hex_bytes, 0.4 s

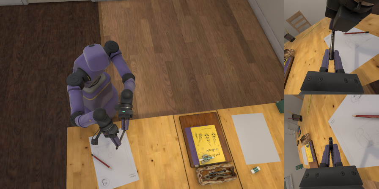R -55 1009 216, 47 64 -61, -75 65 11, 10. L -22 1030 303, -3 26 -96, -84 52 17, 13. Camera 1140, 6 90 44, 100 -7 0

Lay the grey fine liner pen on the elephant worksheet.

800800800800800800FFF77B803728800800800FFF
